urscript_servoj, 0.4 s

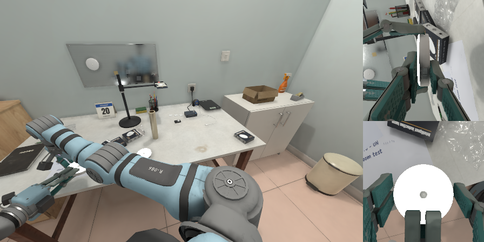R joints 79 -8 30 -8 -98 75, 610 -164 100, 20 -9 -98, -92 -37 -15, 81. L joints 49 -16 50 57 -61 -168, 595 -125 97, 38 -89 -25, 4 28 -96, 15. Torso joints 192. Camera 64 -79 535, 41 -74 -53, -88 -48 0
servoj([1.3801, -0.1348, 0.5215, -0.1447, -1.7122, 1.3005]) # right
rq_move(83) # right
servoj([0.8614, -0.2840, 0.8681, 0.9892, -1.0596, -2.9396]) # left
rq_move(223) # left
set_torso([0.192])

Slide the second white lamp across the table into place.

servoj([1.3820, -0.1344, 0.5192, -0.1441, -1.7122, 1.3010]) # right
rq_move(103) # right
servoj([0.8586, -0.2857, 0.8724, 0.9867, -1.0595, -2.9378]) # left
rq_move(150) # left
